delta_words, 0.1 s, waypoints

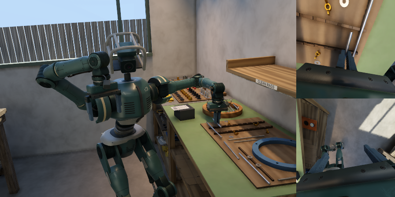R -187 309 879, 0 100 0, -81 0 -59, 110. L 378 568 1338, -2 100 -1, -99 -2 -11, 7. Base. Camera 623, -2 28 96, 100 7 0

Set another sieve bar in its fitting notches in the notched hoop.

R right 0 L left 9 up 5 away 100 tipaway 2 cw 3 tipleft 4 close 7 B500500500
